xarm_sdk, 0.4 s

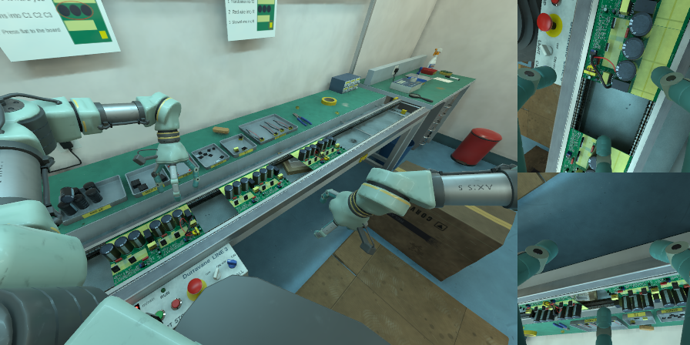R 473 -22 196, 32 22 -92, -13 97 19, 100, tips 0 -58 147, 50 29 147, -50 29 147. L 382 440 218, -36 -21 -91, -24 96 -13, 103, tips 0 60 147, 52 -30 146, -51 -30 147. Base. Head 22 42. Camera 84 57 672, 69 27 -67, 38 -93 2
right.set_servo_cartesian([473.0, -22.1, 195.8, 168.7, 19.7, -176.5])
right.set_gripper_position(600)
right.move_thumb(0.0, -58.3, 146.6)
right.move_index(50.3, 29.3, 146.7)
right.move_middle(-50.1, 29.2, 147.1)
left.set_servo_cartesian([382.3, 440.2, 218.1, -172.2, -23.3, -169.1])
left.set_gripper_position(618)
left.move_thumb(0.0, 60.0, 146.8)
left.move_index(51.8, -29.7, 146.5)
left.move_middle(-51.4, -29.5, 147.0)
base.move(0.0, 0.0, 0.0)
head.move(22.1, 42.1)

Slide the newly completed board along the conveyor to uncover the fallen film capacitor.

right.set_servo_cartesian([473.1, -22.3, 195.8, 168.6, 19.8, -176.5])
right.set_gripper_position(601)
right.move_thumb(0.0, -58.4, 146.6)
right.move_index(50.6, 28.4, 146.7)
right.move_middle(-50.3, 29.4, 147.1)
left.set_servo_cartesian([347.7, 538.2, 224.8, -183.3, -38.6, -159.4])
left.move_thumb(0.0, 60.1, 146.7)
left.move_index(51.6, -29.4, 146.5)
left.move_middle(-51.2, -29.6, 147.0)
base.move(0.0, -0.1, 0.0)
head.move(22.0, 42.1)
